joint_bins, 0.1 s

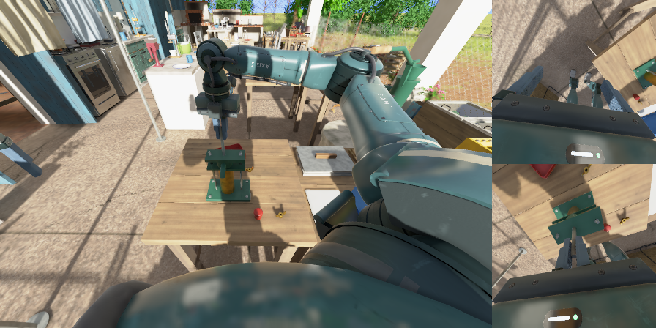R joints 103 46 -94 92 -80 94 90, 496 -237 284, 0 2 -100, -69 -72 -1, 9. L joints 110 37 -99 76 104 -97 38, 541 232 329, 0 0 -100, 0 -100 0, 110. Torso joints 417. Base. Head -35 43. Camera 97 -48 570, 59 -42 -69, -58 -82 0

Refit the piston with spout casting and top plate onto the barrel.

125 129 127 129 126 125 128 0 128 128 128 128 128 128 128 255 128 128 128 128 128 128
